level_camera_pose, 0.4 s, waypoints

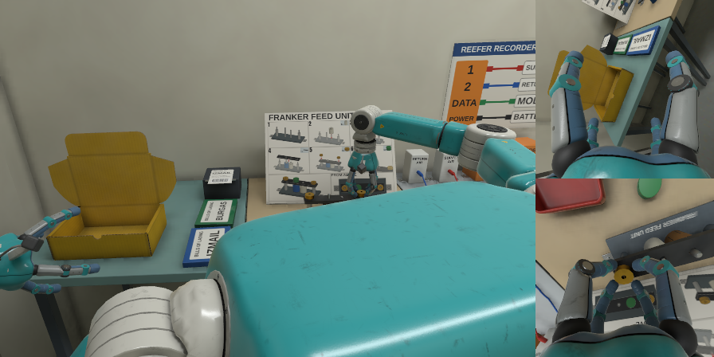R 260 452 935, 0 100 0, -46 0 89, 32, tips 0 -23 123, 23 0 123, 0 23 123, -22 0 123. L -366 349 517, 38 37 85, 87 19 -46, 126, tips 0 73 123, 73 0 123, 0 -73 123, -73 0 123. Base. Camera 532, -1 40 92, 100 3 0
R565613484500600500454500589032t500500500i500500500m500500500r500500500 L409587379538537585587519454126t500500500i500500500m500500500r500500500 B500500500

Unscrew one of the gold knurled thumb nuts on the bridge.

R565613484500600500535500594034t500499500i501500500m500501500r498500500
